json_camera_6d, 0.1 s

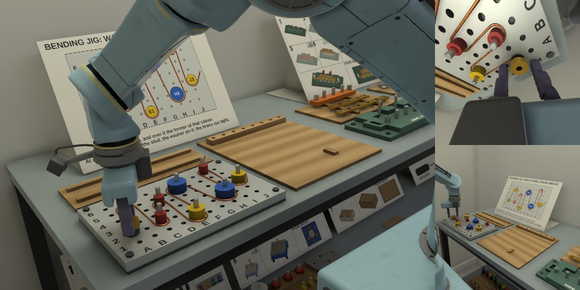R -134 102 639, 7 92 38, 17 36 -92, 35. Camera 368, -6 -93 -37
{"arm": {"position": [-0.134, 0.102, 0.639], "rotation": [0.984, -0.124, 0.130, 0.167, 0.361, -0.918], "gripper": 0.035}}

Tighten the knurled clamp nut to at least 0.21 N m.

{"arm": {"position": [-0.140, 0.103, 0.637], "rotation": [0.811, -0.267, 0.520, 0.580, 0.264, -0.770], "gripper": 0.035}}
